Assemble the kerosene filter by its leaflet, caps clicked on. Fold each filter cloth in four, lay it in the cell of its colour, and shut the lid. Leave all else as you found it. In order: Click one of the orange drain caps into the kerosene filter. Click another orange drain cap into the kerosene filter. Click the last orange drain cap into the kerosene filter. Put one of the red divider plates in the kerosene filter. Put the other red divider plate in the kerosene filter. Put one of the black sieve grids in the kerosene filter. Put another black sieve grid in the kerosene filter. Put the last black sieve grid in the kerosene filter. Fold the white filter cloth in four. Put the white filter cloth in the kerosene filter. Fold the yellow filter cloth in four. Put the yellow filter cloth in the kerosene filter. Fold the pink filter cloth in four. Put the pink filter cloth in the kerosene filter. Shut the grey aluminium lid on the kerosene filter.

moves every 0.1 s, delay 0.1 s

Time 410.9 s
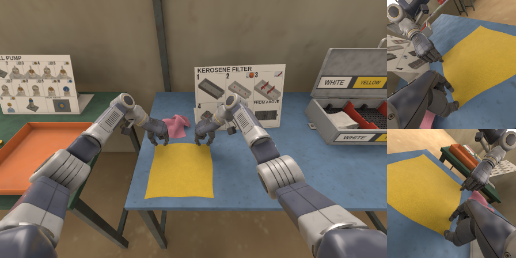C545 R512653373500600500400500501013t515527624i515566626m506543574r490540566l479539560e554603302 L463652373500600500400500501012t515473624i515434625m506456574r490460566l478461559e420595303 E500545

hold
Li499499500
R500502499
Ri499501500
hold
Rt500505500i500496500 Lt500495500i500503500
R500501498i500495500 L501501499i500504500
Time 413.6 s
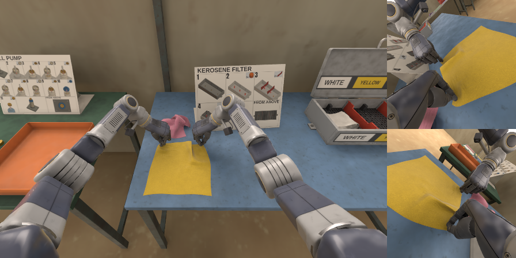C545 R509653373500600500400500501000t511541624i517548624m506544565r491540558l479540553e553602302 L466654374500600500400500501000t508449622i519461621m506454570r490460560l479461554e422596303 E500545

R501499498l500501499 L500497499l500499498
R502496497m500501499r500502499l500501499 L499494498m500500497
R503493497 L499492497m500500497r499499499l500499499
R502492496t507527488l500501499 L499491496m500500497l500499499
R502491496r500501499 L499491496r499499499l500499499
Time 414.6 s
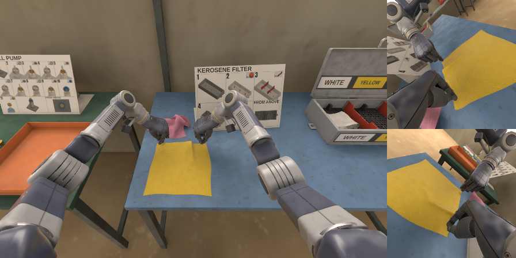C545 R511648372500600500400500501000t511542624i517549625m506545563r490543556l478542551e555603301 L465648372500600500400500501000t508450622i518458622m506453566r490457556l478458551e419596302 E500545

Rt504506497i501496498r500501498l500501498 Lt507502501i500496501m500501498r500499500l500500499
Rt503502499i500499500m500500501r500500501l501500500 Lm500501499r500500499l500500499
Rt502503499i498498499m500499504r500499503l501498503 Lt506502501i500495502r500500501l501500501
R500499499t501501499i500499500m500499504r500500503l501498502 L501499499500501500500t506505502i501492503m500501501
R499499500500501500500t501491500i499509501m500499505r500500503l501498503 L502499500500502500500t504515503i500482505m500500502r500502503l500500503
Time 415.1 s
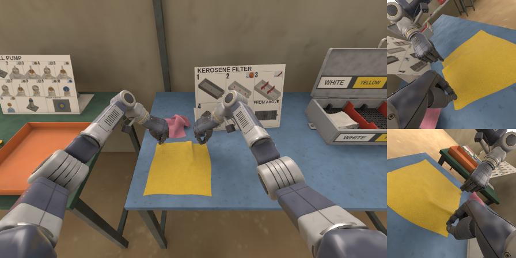C545 R511649372500600500400500501000t513541624i518551626m506545564r490542557l478541552e555603301 L465649372500600500400500501000t508451622i519458621m506455566r490458559l479459553e419596302 E500545

R498499500500502500500t501481500i498523502m500500506r500497505l501498505 L502499501t503522503i500472505m500502505r500502504l500501503
R498499500t501478500i497524500m500500506r500498505l500499504 L502499501t503525503i500473503m500501507r500500502l500501503
R498499500t501485500i498520499m500500506r500499503 L502499501t503520501i499482500r500500502
R498499500i499510498m500499504r500500502l500500502 L502499501t502511500i498492500r500500502l500500502
R498500500i499501498m500500502r500500502 L502499501i498496500r500501503
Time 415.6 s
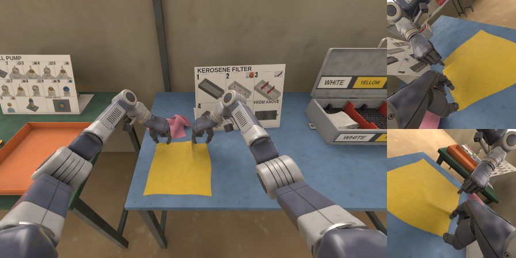C545 R510648373500600500400500503024t514520624i516574627m506544572r490541562l478539556e554603302 L466649373500600500400500502018t512476625i519429626m506457573r490459562l478460557e421594304 E500545

R498499501t500500501i500498499m500500501r500500502 Lt501502500i498499500r500500502l500500502
R498499501t500501500i500498499r500500502l500500502 L502499501t501501500r500500502
R498499500i500499500 L502499501i499500500
R498499500 L502499501i499500500l501501501
R498499500r500500501l501500500 L502499500t501500500
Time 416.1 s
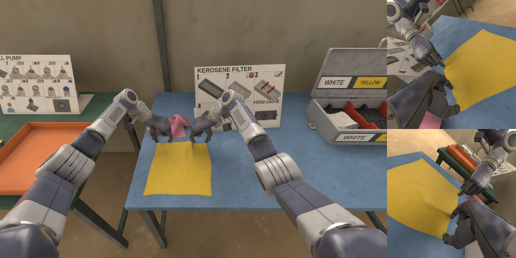C545 R508648374500600500400500503025t515519624i515575626m506544574r490540565l478539559e553601303 L467649375500600500400500502025t514481625i516425626m506457574r490460566l478460559e423593305 E500545

R498500499 L502500500
R499502499 L500502499i499501500
R500504499 L500504499
R500506498 L500506499
R500507498 L501507498
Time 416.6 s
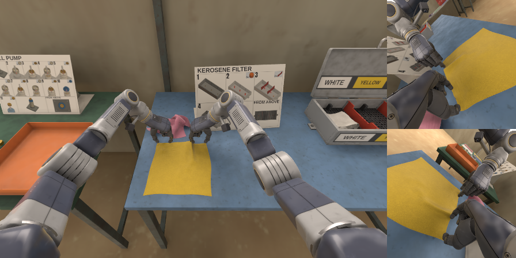C545 R507650374500600500400500503025t515519624i515574626m506544574r490540566l479539559e552601303 L467650376500600500400500502025t515481625i515426626m506457574r490460566l479461560e424593305 E500545

R501507498 L500506498
R501505499 L500505498
R501503499 L501504498
R500501498 L501502498
hold
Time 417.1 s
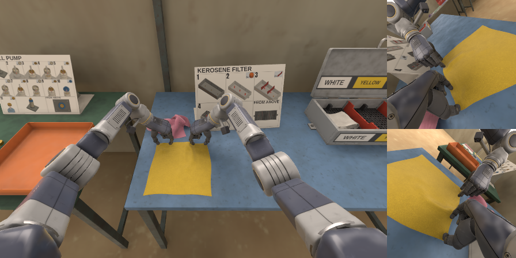C545 R507653375500600500400500503025t515519624i515574626m506544574r490540566l479539559e551601303 L467653376500600500400500502024t515481625i515426625m506457574r490460566l479461560e425594305 E500545

hold
R501501499 Lt501499499i500499500
hold
Rt500501501
Ri499500499
hold
Rt500508500i500491500 Lt500493500i500508500
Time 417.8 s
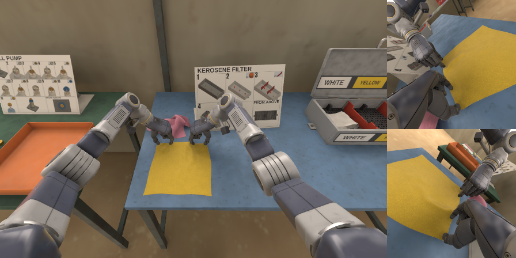C545 R507653375500600500400500503024t515520625i515574625m506544574r490540566l479539559e551601303 L467653376500600500400500502023t515480624i515426625m506457574r490460566l479461560e425594306 E500545

R500501498t500505499i500496500 Lt500497500i501504500
R499502498t501516497i502487498m500500497r500500498l500500498 L501501498t501487498i502514497m500500498r500500498l500499498
Rt502525493i503479494r500500497 Lt501479494i503522493m500500497r500500497l501500497
R499501498t502526492i503477492m500500497l501500497 L501501498t502477493i503523492m500500497r500500497l501500497
R499500499t502518494m500500497r500500497 L501499499t501483495i502516495m500500497r500500497l501500497
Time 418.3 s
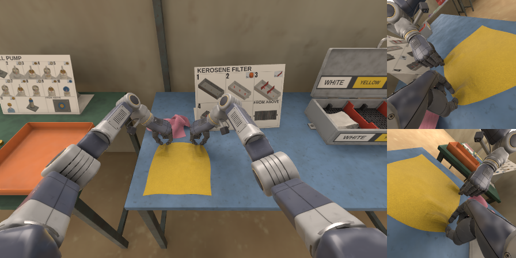C545 R507654374500600500400500503000t516540621i517555622m506544572r490540564l479539558e551601303 L467653375500600500400500502000t516462621i517445621m506457571r490460564l479461558e426594305 E500545

R499498499i502489496m500500497r500500497l501501497 Lt501490497m500500497r500500497
R499498498t501511496i502490496m500500497r500500497 L501498498t501490497i501509497m500500497r500500497l500500498
Rt501510497i502490497m500500497r500500497l500500498 L502499498t501489496i501511496m500500497r500500497l500500498
R499499498t499488504i498510504m500498504r500500505l500499504 Lt501492498i501508498m500500497l500500498
Rt499487504 Lt500497500i500503500m500500497r500499497l500499498
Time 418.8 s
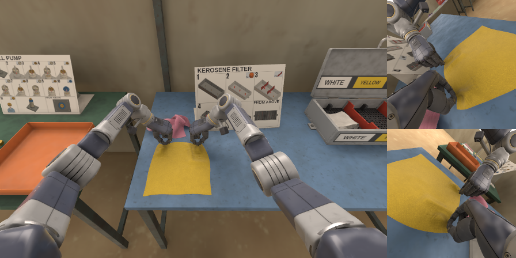C545 R506653374500600500400500503000t516543621i518554622m507544567r490540560l479540554e550601303 L468653375500600500400500502000t516458621i517448622m506457567r490460560l479461554e426594305 E500545

Rr499501504l500500504 Lt500499501i500501501m500500497l500499498
Rt500492501i499505501m500501502r500500502l500500502 Lt500501501i500499501m500499498
R500499499t500495501i499504501r500500501 Lr499498499l500499499
Rt500495501m500501501 Lm500499501r499498500l500499500
R501500498
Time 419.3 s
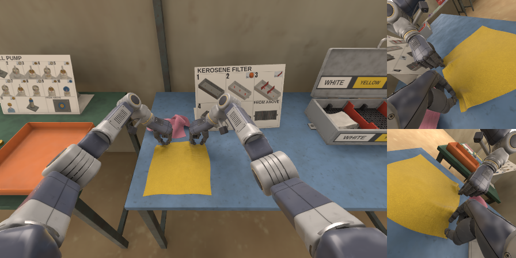C545 R506653375500600500400500503008t515530624i515563626m507543573r490540566l479539559e550600303 L468653376500600500400500502000t515460623i517447623m506456564r490458557l479459552e426594306 E500545

Lr500500501l500500501
R501500498 Lm500500501
Rt500497500i499503500
R500498498t500488500i499512499 L501497498t500502501i499497501m500500502r500500501l501501501
R500495498t500483500i499517499 L501495498t500511502i499488502m500502504r500500503l500500502
R501492499t500488499i500513499 L500492498t500519502i498481502m500500504r500501504l501501506
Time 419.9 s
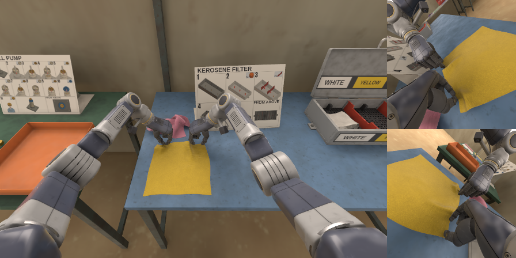C545 R506653374500600500400500503019t515523625i514570625m507543574r490540566l479539560e550601303 L468653375500600500400500502000t515462623i517445624m506456566r490458559l478459553e426594305 E500545

R501490498t500497500i500503500 L500490498t500518501i499482501m500502505r500503505l500501505
R500491496t500503500i501497501 L499491497m500501504r500502504
R500495495 L498494495m500501503r500501503l500500502
R501497494 L497496494m500499503
R501498493i500499500 L497497494r500499501l501500501
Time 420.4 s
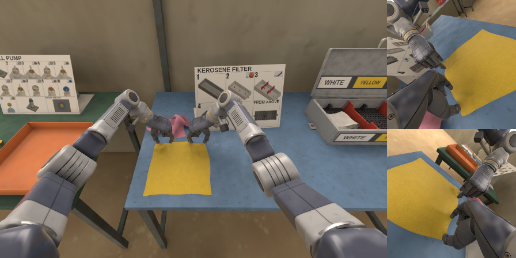C545 R506649374500600500400500503027t515518624i515576626m507543574r490540566l479539560e551601303 L467649374500600500400500502024t515481625i515425626m506458573r490461565l478460559e423594305 E500545

R500498493 L497497494r500499501
R500497494 L496497493
R501498495
R501499497 L499498497
hold
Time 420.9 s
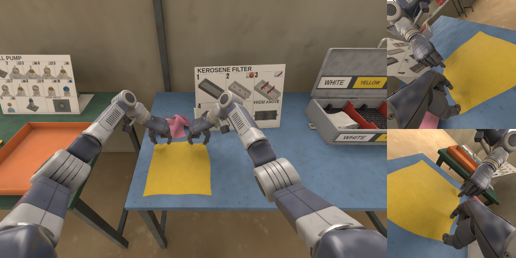C545 R506648371500600500400500503026t515518624i515575626m507543574r490540566l479539560e553604301 L466648372500600500400500502025t515482625i515425626m506457574r490460566l479460560e420596303 E500545

hold
R499502498 L500503496
R498505497500499500500 L499505494
R499507497 L498507494500499500500
R499506498 L499507496
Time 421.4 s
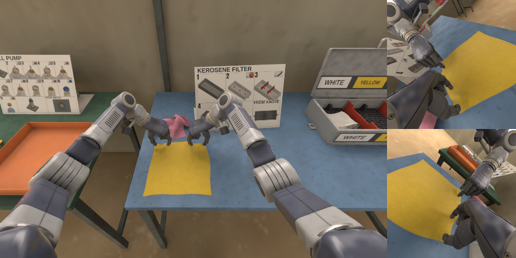C545 R505650371500600500400500502026t515518624i515575626m507543574r490540566l479539560e552605300 L465650371500600500400500502025t515482625i515425626m506457574r490460566l479460560e419597302 E500545

R500506498 L500506497
R501505498 L500505498
R501504499 L500504499
R500503499 L501503499
hold
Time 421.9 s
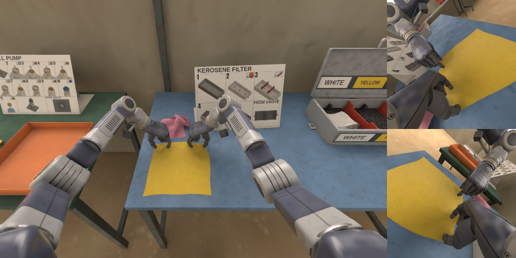C545 R505653371500600500400500502026t515518624i515575626m507543574r490540566l479539560e552605300 L465653371500600500400500502025t515482625i515425626m506457574r490460566l479460560e419599301 E500545

hold
hold
R500501499t500505500i500494500 Lt500494500i500505500
R499501499 L502501499
Ri500494500 Lt500494500i500505500
R499501498t500505500i500493500 L502501499t500495500i500506500
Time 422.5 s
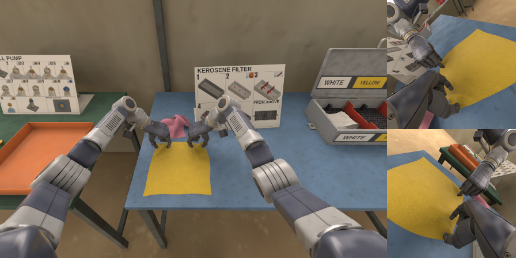C545 R505653371500600500400500502021t515521624i515571626m507543574r490540566l479539560e551605301 L465653371500600500400500502020t515478625i515428626m506457574r490460566l479460560e419599301 E500545

R498501498i500493500 L502501498t500495500i500506500
Rt500505500i500493500 L502501498t500495500i500506500
R499502499t501505500i501492500 L501501499t500494500i500507500
R499502499t500505500i501492500 L502501499t500495500i500507500
R499502499t500506500i501491499 Lt500495499i501508499
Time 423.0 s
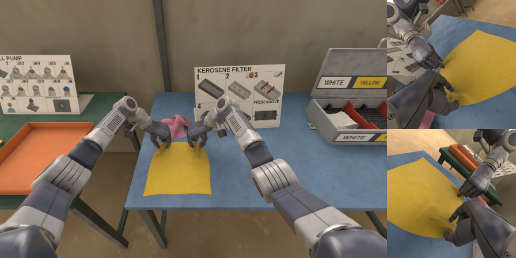C545 R504653371500600500400500502012t515526625i515562627m507543574r490540566l479539560e551605301 L466653371500600500400500501010t515470625i515434626m506457574r490460566l479460560e420599301 E500545

Rt500506500i501490499 L501502499t500494499i501509499
R500502499t500506500i501491499 L501502499t500495500i501509499
Rt500506499i501492498 L501502498
R499502498t500506500i501491498 L501502498t500497500i501503499
Rt500506500 Lt500495500
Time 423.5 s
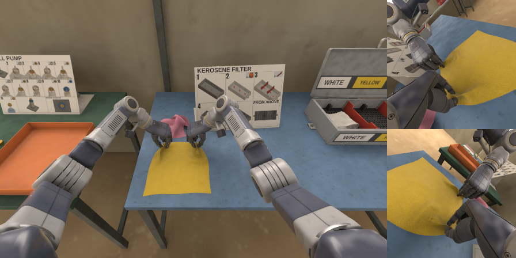C545 R503653371500600500400500502000t515534625i517551625m507543574r490540566l479539560e550605301 L467653371500600500400500501000t515464625i516443626m506457574r490460566l479460560e420599301 E500545

R498502498t500506500 L501501499t500495500
Rt500504499i500500501 L502501499t500495500
Rt501511496i501492497m500500499r500500499l500500499 Lt500494500
R500502499t502519493i503484493m500500497r500500497l500500497 Lt500493499
Rt503524491i504479490l501500497
